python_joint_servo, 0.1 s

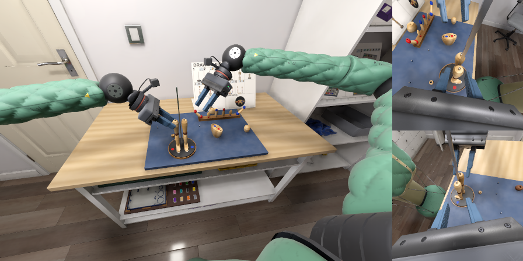R joints 106 65 -96 122 -44 67 -60, 586 -185 214, -23 65 -72, 94 34 2, 39. L joints 95 43 -89 127 -72 48 -19, 571 -59 170, -9 -71 -70, -99 14 -2, 35. Torso joints 457. Camera 142 -27 485, 73 -22 -65, -29 -96 0
right.servo_j([1.845, 1.137, -1.675, 2.134, -0.773, 1.176, -1.041])
right.gripper.move(0.039)
left.servo_j([1.659, 0.745, -1.549, 2.209, -1.256, 0.829, -0.338])
left.gripper.move(0.035)
torso.move(0.457)

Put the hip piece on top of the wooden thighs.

right.servo_j([1.857, 1.155, -1.715, 2.090, -0.860, 1.169, -0.987])
right.gripper.move(0.042)
left.servo_j([1.678, 0.807, -1.521, 2.211, -1.176, 0.871, -0.401])
torso.move(0.458)
